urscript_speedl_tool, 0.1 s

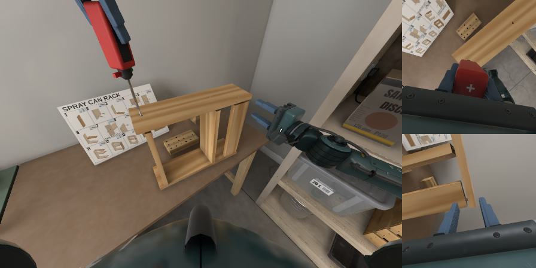R 189 238 385, -49 0 87, 0 -100 0, 40. L -177 33 336, 10 96 24, 92 0 -39, 42. Base. Head 0 42. Camera 569, 0 67 74, 100 0 0

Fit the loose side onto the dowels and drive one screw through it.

speedl(in_tool([0.000, 0.000, 0.000, 0.00, 0.00, 0.00]), a=5) # right
rq_move(163) # right
speedl(in_tool([0.000, 0.000, 0.000, 0.00, 0.00, 0.00]), a=5) # left
rq_move(181) # left
set_base([0.000, 0.000, 0.00])
set_head([0.00, 0.00])
